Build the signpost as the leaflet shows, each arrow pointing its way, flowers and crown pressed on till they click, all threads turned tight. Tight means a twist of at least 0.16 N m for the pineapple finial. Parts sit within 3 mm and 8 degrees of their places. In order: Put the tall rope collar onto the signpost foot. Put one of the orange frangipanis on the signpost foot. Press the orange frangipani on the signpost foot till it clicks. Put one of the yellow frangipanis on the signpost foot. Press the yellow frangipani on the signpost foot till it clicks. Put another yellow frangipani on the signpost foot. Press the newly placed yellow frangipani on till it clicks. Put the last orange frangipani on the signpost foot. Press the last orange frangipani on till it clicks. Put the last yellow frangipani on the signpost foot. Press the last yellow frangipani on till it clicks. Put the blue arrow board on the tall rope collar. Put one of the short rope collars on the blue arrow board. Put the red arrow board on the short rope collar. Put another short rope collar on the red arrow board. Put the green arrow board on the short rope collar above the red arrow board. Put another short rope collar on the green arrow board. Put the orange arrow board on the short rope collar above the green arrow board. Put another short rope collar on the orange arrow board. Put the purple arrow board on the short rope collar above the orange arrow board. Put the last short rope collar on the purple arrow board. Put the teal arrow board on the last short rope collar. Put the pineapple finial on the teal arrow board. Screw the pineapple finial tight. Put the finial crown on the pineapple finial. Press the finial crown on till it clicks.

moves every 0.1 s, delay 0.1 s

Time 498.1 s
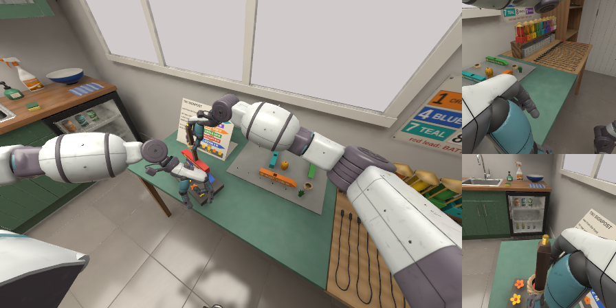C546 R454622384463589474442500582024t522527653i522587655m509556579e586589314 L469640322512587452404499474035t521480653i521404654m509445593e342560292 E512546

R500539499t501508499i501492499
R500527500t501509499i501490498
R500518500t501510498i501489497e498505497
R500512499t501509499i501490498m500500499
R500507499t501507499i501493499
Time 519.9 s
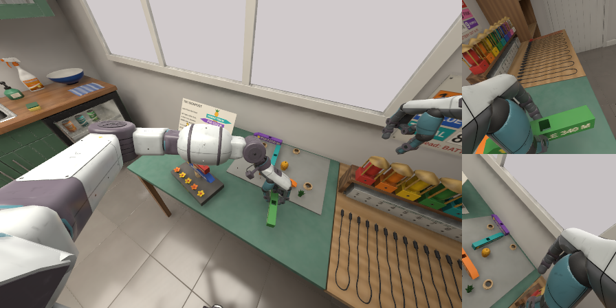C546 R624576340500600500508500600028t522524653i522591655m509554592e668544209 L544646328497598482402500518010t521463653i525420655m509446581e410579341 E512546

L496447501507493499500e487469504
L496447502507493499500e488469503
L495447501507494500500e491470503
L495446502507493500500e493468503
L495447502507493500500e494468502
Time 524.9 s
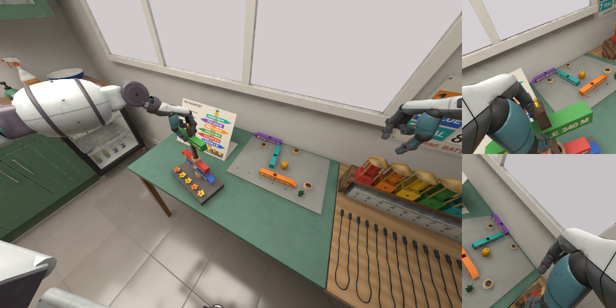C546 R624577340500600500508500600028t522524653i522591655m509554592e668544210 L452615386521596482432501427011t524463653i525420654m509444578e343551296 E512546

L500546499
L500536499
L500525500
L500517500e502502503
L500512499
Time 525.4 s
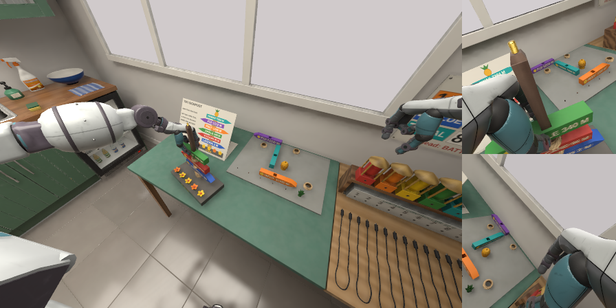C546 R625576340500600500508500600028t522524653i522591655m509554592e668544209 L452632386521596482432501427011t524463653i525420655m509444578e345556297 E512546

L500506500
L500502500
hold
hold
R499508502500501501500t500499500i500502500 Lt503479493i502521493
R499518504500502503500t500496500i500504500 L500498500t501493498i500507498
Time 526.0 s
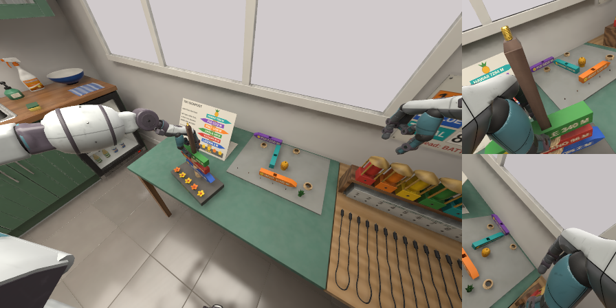C546 R624576340500600500508500600028t522524653i522591655m509554592e668544209 L452634386521596482432501426011t524463653i525420655m509444578e345556298 E512546

R498529506500504504500 Lt500501500i500499500
R498537508501505505500 L500496500
R497545509501506507500 L497492503i501500500
R496549510502507508500 L493485506t500501500i501500500
R496550510502507507500 L489476509500499500500t500503500i500498500
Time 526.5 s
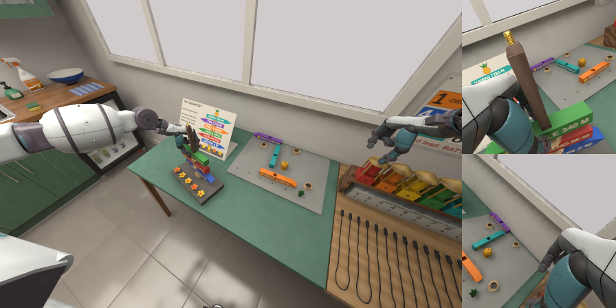C546 R623593343491600501516501599034t521521653i522595655m509554592e668548210 L451632386521596482432501426015t524466653i525417655m509444578e345555297 E512546

R496550510502507507500 L486468509501498501500t499508500i498493500m500501504
R496551510503507507500 L484461504502495503500t498508500m500502509
R496551510503507507500e499512507 L484456498503492505500t498505500i498496500m500502509
R496550510503507507500 L486452493504490507500m500501509
R497550510504508507500 L487451490505488508500m500500506
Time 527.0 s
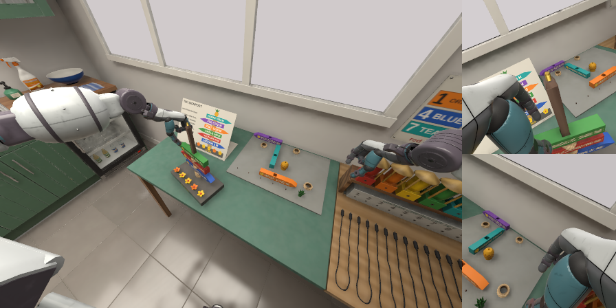C546 R620621349478597506529501596034t521521653i522595655m509554592e668555213 L444614389518597487438501422025t523473653i523411655m509446586e341550292 E512546

R497551510504508507500 L487450490505488508500i499499500
R496551510504507507500 L487451490504488508500m500499502e494485488
R496551510504507507500 L488454492503489507500
R496550510504508507500 L489458493502490507500
R496549509503507506500 L491470494501493506500
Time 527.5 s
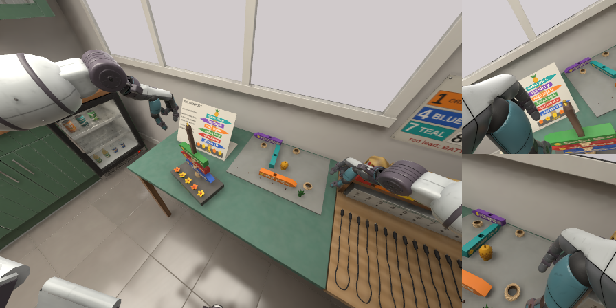C546 R618648356466593515541500591034t521521653i522595655m509554592e665566219 L436587385506600499457502410026t522474653i522410655m509446592e336543284 E512546

R497542509503506505500 L495479496501495504500
R498532507503505504500e494519507 L497490499
R498522505503504502500e496513505 L499497500
R499510503502502501500e498508502 L500500500
hold
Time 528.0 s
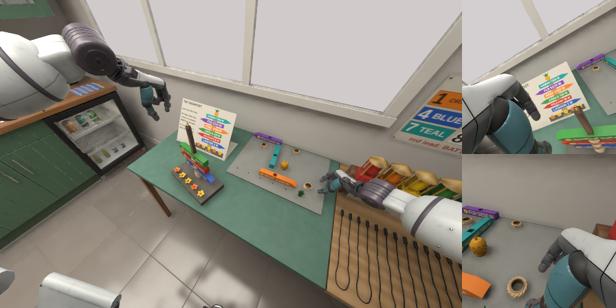C546 R615669360459588523550500587034t521521653i522595655m509554592e662578224 L432577383501600500465501406026t522474653i522410655m509446592e336541283 E512546

hold
hold
R494503504
R486505510
R480511514
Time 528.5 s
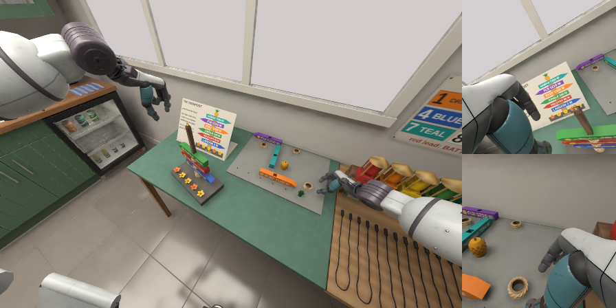C546 R614669361459588524550500586034t521521653i522595655m509554592e661579224 L433577383500600500465500406026t522474653i522410655m509446592e336541284 E512546

R478515515
R484517511
R492515506
R497510502
hold
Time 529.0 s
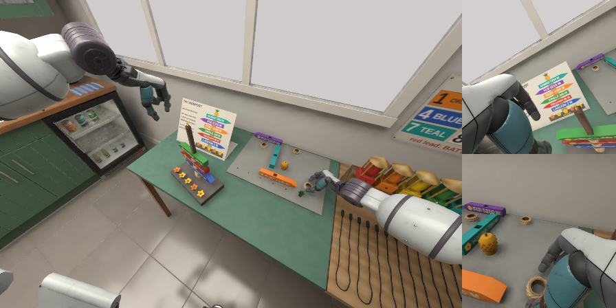C546 R605677366459588523550500587034t521521653i522595655m509554592e657588231 L433577383500600500465500407026t522474653i522410655m509446592e336541283 E512546

hold
hold
R499501499t500503500i500498500
Rt500506500i500495500
R500501499i500495500
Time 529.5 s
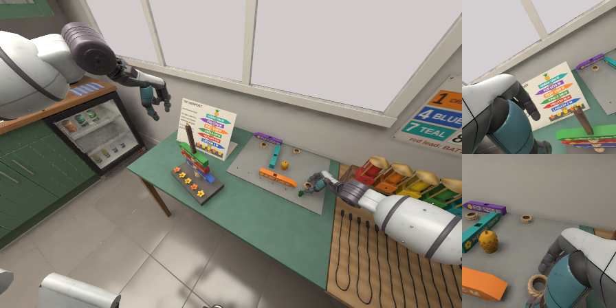C546 R605678366459588524550500586031t522523653i522594655m509554592e657588231 L433577383500600500465500406026t522474653i522410655m509446592e336541283 E512546

R500501499t500504500i500494500
Rt500503500i501494500
R500501500t500503500i501494500
Rt500499500i500498500
Rt500505499i500494498m500500499
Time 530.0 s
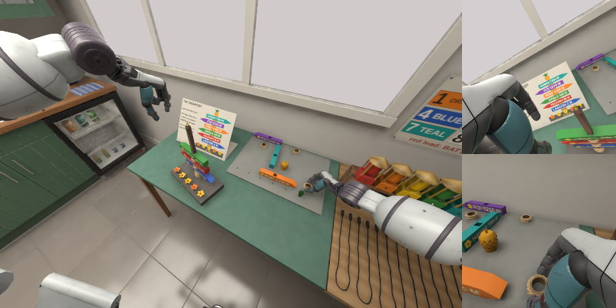C546 R605678366459588524550500586024t522526653i523588655m509554592e657589231 L433577383500600500465500406026t522474653i522410655m509446592e336541284 E512546

R500499500t500511498i501489497m500499496
R500492500t501514498i502486497
R499482500m500500496e504489500
R493470501t502514498m500500496e506484501
R485463502500498500500m500500496
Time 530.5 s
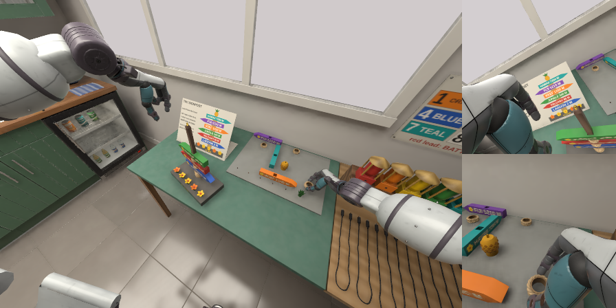C546 R604671366459588524550500586022t521527653i522586655m509554587e658585231 L433577383500600500465500407026t522474653i522410655m509446592e336541284 E512546

R472464504500496500500m500500496
R461467506500495500500
R455470506499494500500m500500496
R454471507499493500500e495498521
R455471507500493500500e494497523
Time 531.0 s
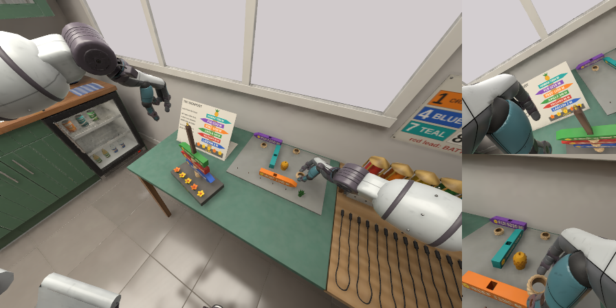C546 R584653369458588520542500591022t521528653i522586655m509554581e657583238 L433577383500600500465500407026t522474653i522410655m509446592e336541284 E512546

R454471507500494500500m500501498e493499524
R454472506499494500500e492501526
R454471506500494500500e490501527
R454471507500494501500m500501499e489500529
R455471507500494501500e487499531
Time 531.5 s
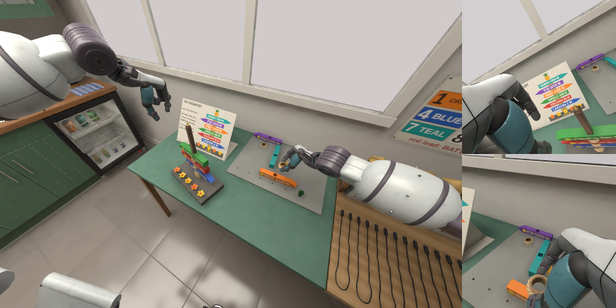C546 R558637373455588515532500595023t521528653i522586655m509555579e652583253 L433577383500600500465500406026t522474653i522410655m509446592e336541284 E512546

R454472506499493500500e486499532
R454470507500493500500e484498533
R454471507500494500500e482497534
R454472506500494500500e481496534
R454471506500494500500e479495535
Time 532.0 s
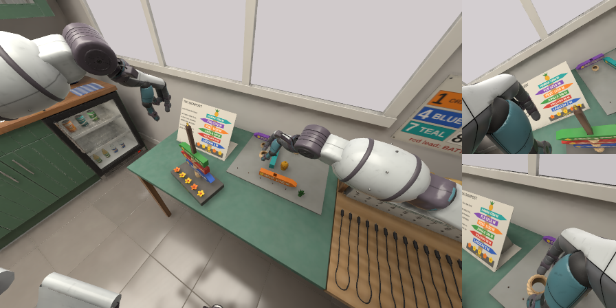C546 R536623375454588510521500598023t521528653i522586655m509556579e646582267 L433578383500600500465500407026t522474653i522410655m509446592e336541284 E512546

R454471506500494500500e477494535
R454471507500494500500e476492535
R454470507500494500500e474491535
R454471507500494500500e473490534
R454471507500494501500e471489533
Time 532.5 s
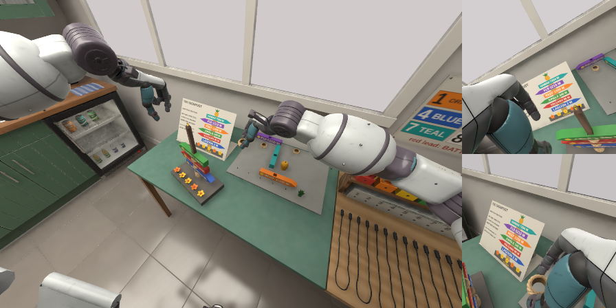C546 R508605379453588504508500600023t521528653i522586655m509556579e629577291 L433578383500600500465500406026t522474653i522410655m509446592e336541284 E512546

R455471507500494501500e470488532
R454471506500494500500e468487532
R454471506501494500500e467485531
R454470506501494500500
R457473506500494500500
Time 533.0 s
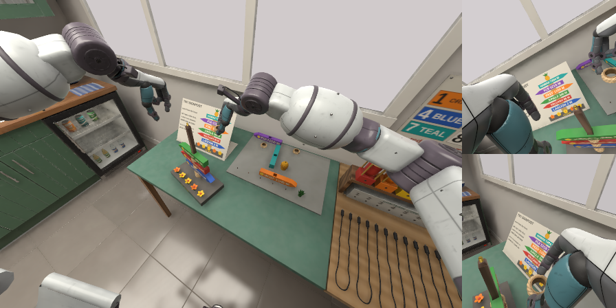C546 R482589382453588498497500600023t521528653i522586655m509556579e611569308 L433577383500600500465500406026t522474653i522410655m509446592e336541284 E512546

R460474506500495500500
R470481504500496501500
R480487503501497501500e485490509
R491494501e493494504
R498497500
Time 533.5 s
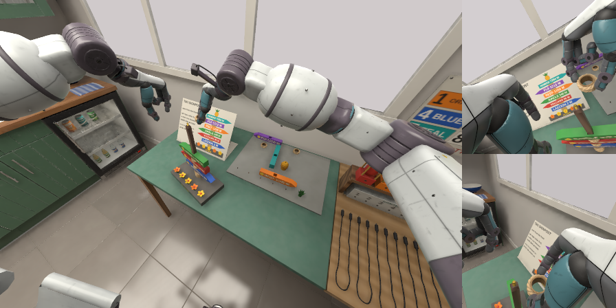C546 R468580384453588495490500599023t522528653i522586655m509556579e600564316 L433577383501600500465500406026t522474653i522410655m509446592e337541284 E512546

hold
hold
R492500500
R483501500499500499500
R473502500499500498500
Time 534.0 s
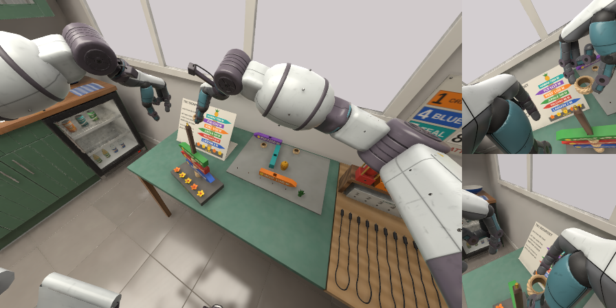C546 R466580384453588495490500599023t522528653i522586655m509556579e599564316 L433577383500600500465500407026t522474653i522410655m509446592e336541284 E512546

R469503500499500498500
R476510500
R487515500e490504503
R497517500t503514497
R501517500
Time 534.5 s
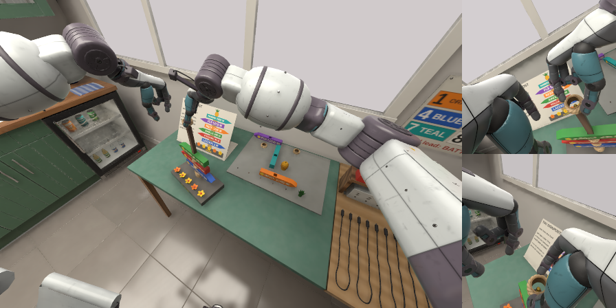C546 R455585384455589494490502599023t522528653i522586655m509556579e588564321 L433578383501600500465500406026t522474653i522410655m509446592e337541284 E512546

R501524499
R499531499
R499542500e501521494
R500549500e502524493
R501551500e501527491
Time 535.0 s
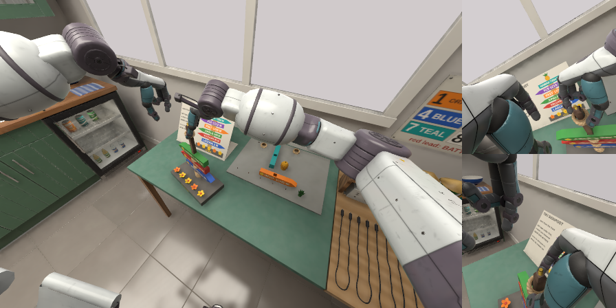C546 R455605384455589494490502599023t523528653i522587655m509556579e589576318 L433578383501600500465500406026t522474653i522410655m509446592e336541284 E512546

R501549499e499527491
R500537499
R500528499t500513497
R500519500
R500513500
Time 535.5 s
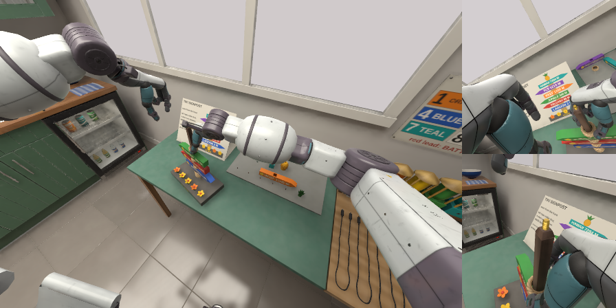C546 R455624384455589494490502599023t523528653i522587655m509556579e588585314 L433577383500600500465500406026t522474653i522410655m509446592e336541284 E512546

R500507500
hold
hold
Re501495502
Re503483506
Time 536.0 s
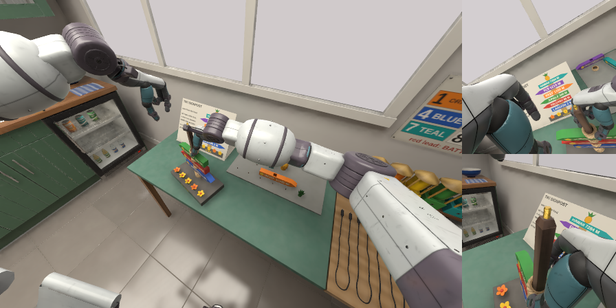C546 R455626384455589494490502600023t522528653i522587655m509556579e588587313 L433578383500600500465500406026t522474653i522410655m509446592e336541284 E512546

Re504472509
Re504467510
Re503466510
Re501465510
Re500465509
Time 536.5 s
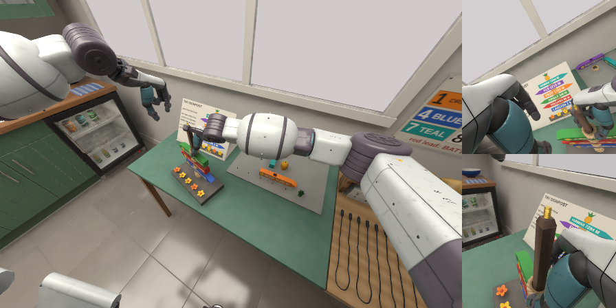C546 R454626384455589495490501600023t522528653i522587655m509556579e590570319 L433578383500600500465500406026t522474653i522410655m509446592e336541284 E512546

Re498465508
Re496465507
Re495464507
R501500500e494465506
Re495476504
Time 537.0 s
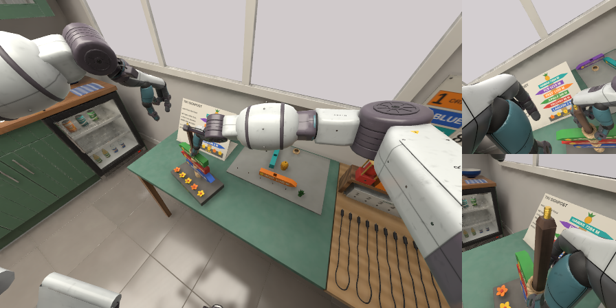C546 R454626384455589494490501600023t522528653i522587655m509556579e589555322 L433578383500600500465500406026t522474653i522410655m509446592e336541284 E512546

hold
hold
hold
hold
hold
R500499500t501507499i501492499 L493500498500499501500
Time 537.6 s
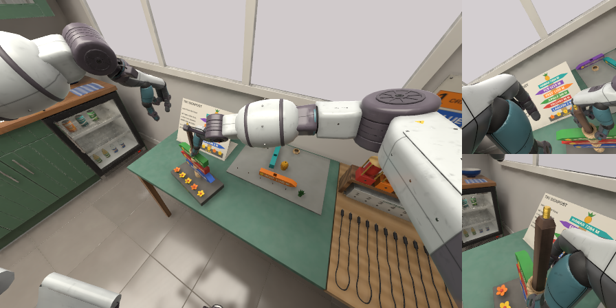C546 R455626384455589494490501599023t522528653i522587655m509556579e588549323 L433578383500600500465500407026t522474653i522410655m509446592e336541284 E512546

R500498500t500501500i500499500 L484500496500497501500
R500498500t500499500i500501500 L472499493500495500500
R501497500 L462498490500493499500
R506494500t500499500 L455498489500491500500
R513490501t500499500i500501500 L452499488500491500500
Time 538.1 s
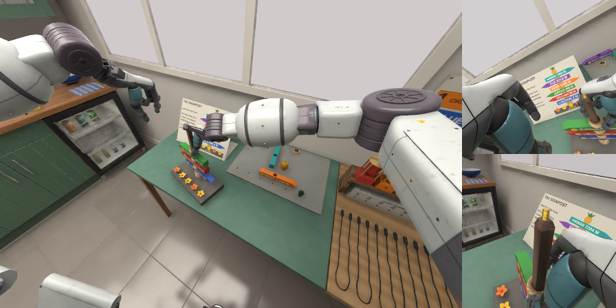C546 R455625384455589494490502599026t522526653i522589655m509556579e588548323 L421577380500600500471500404026t522474653i522410655m509446592e332541274 E512546

R524487502t500495500i499504500 L452499488500491500500
R534486502500502500500t499494500i499508500m500499506e527485490 L453498488499490500500
R541495500500503500500i499506500m500500507e532491486 L456498489499491501500
R545507498499505500500m500501509e535503483 L459499490500492501500e495502471
R547517496499507501500m500500507e536512481 L469499493500494500500
